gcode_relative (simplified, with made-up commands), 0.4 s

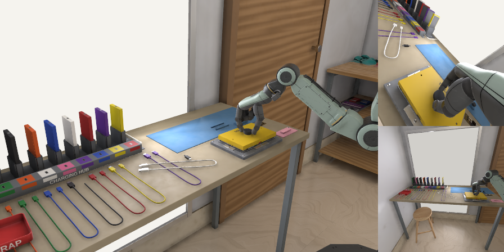R 516 -211 861, 0 0 -100, 88 -48 0, 16, tips 20 31 149, 20 80 150, 8 54 76, -14 52 68. Base. Camera 767 991 1388, -2 -92 -39, -100 1 1

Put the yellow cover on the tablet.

G91 G1 X-0.2 Y-1.0 Z-3.0 A0.0 B0.0 C1.3 S0.7
